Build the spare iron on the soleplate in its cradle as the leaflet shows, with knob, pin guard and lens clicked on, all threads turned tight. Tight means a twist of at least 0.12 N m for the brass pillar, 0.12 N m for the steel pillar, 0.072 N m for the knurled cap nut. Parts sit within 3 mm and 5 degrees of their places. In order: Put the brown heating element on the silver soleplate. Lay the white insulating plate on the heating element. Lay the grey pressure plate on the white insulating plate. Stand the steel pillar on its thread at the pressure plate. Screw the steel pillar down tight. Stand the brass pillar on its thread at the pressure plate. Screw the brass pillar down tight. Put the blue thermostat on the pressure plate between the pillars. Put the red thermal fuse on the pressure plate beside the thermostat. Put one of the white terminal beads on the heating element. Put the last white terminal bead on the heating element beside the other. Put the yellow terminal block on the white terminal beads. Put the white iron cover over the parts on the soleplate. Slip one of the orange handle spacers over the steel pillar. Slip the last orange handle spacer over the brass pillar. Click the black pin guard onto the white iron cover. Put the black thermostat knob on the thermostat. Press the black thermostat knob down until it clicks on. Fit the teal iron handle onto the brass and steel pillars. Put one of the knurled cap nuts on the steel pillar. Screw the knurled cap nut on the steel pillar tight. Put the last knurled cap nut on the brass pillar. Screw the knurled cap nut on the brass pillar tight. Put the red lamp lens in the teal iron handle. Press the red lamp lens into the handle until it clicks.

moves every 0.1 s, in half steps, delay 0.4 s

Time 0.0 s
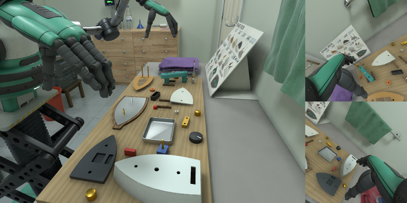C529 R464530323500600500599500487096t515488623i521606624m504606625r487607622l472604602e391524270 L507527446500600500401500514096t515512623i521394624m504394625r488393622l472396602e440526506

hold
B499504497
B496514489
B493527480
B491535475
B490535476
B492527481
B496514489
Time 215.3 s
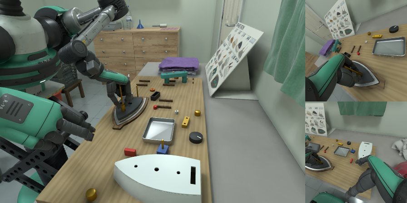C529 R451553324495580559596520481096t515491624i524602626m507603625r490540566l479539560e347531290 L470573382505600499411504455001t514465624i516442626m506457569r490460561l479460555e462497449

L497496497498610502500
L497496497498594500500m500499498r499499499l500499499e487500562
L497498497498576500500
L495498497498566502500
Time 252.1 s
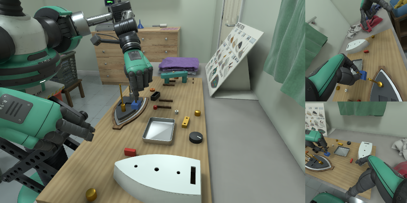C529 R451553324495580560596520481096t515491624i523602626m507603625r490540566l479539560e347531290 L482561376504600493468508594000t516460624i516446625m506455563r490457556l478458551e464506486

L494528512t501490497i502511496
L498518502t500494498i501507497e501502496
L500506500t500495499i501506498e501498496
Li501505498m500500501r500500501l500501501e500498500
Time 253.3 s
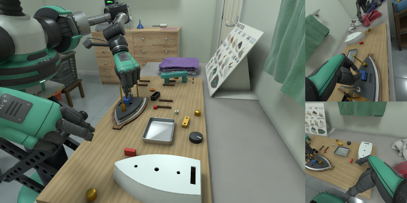C529 R451553324495580559596520481096t515491624i523602626m507603625r490540566l479539560e347531290 L473567392504600494460507591000t515461624i516445625m507455564r490457557l478459552e458508502

L500506500
L500506500
L500506500
L500506500
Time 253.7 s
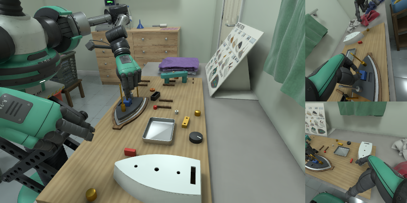C529 R451553324495580559596520481096t515491624i523602626m507603625r490540566l479539560e347531290 L473569392502600494461507592000t515461624i516445625m507455564r490457557l478459552e458509502

L498504500
hold
hold
hold
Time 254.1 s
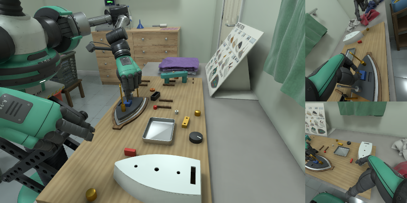C529 R451553324495580559596520481096t515491624i523602626m507603625r490540566l479539560e347531290 L473571392502600494461507592000t515461624i516445625m507455564r490457557l478459552e458510502

L500500500t500497499i500503499
L500498500t500501500i500501500
Li500499500
L500496500t500502500i500498500
L500494500t500502500i500497500
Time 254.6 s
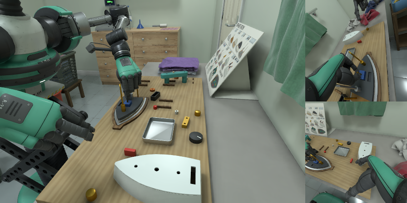C529 R451553324495580559596520481096t515491624i523602626m507603625r490540566l479539560e347531290 L473571392502600494461507592000t515461624i516445625m507455564r490457557l478459552e458510502

L500490500t500503500
L500478500t500508500i499492500m500500502r500500502l500500502
L500462500t500514500i499487500r500503504l500500503e496478499
L500444500t500515500i499485500m500501507r500503504l500501504
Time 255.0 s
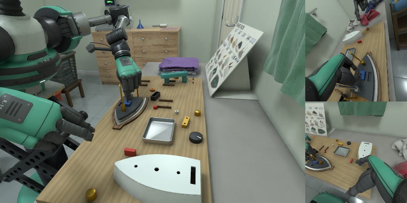C529 R451553324495580559596520481096t515491624i523602626m507603625r490540566l479539560e347531290 L473571392502600494461507592000t515463624i516444625m507455564r490457557l478459552e458510502

L500430500r500501502l500500503
L501414494500490502500m500501506r500500502l501502504
L502412481502478502500i500498500m500500504r500500502e500452473
L503438450502470502500l501501503e513446440
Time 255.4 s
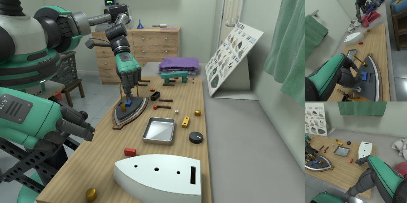C529 R451553324495580559596520481096t515491624i524602626m507603625r490540566l479539560e347531290 L473566392502600494461507592009t515470624i516436625m507455566r490458559l478459554e457508502

L509474422502466500500r500500502
L512514409502464500500r500500502
L512540409500462500500r500500502
L511554411500460500500r500500502e518496377
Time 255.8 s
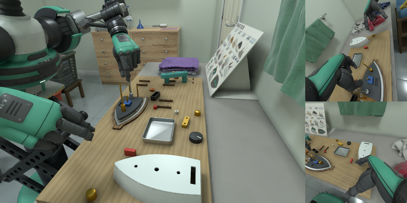C529 R451553324495580559596520481096t515491624i524602626m507603625r490540566l479539560e347531290 L474549391502600494454506589024t515481624i515426625m507457573r490460562l478461558e456500500

L509558412500460500500
L509558412500460500500
L511558413500460500500
L512556415500462500500
